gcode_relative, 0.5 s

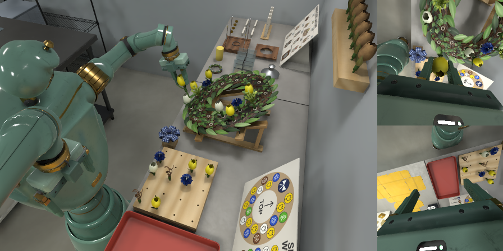R 307 -164 432, 0 0 -100, 0 100 0, 110. L 331 457 290, 32 -1 -95, 95 0 32, 34. Base. Camera 662 -338 971, -24 62 -75, 94 35 -1

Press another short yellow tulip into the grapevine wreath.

T2 G91 G1 X6.5 Y53.9 Z-61.0 A-0.1 B-1.3 C0.1 S28.0
